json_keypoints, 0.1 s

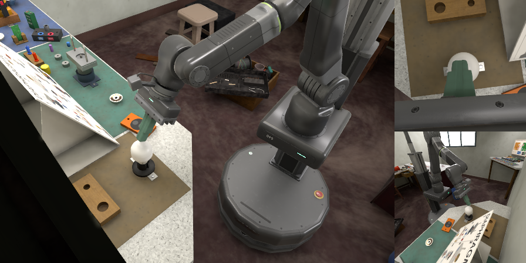R 613 -268 141, 49 -10 -86, -19 -98 1, 0. Camera 936 111 705, -56 -37 -74, -61 79 7
{"arm": {"points": [553.6, -255.9, 244.3, 614.8, -258.3, 140.7, 611.0, -277.9, 140.8]}}

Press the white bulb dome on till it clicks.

{"arm": {"points": [527.0, -231.2, 255.7, 591.8, -214.3, 151.8, 580.7, -272.5, 152.2]}}
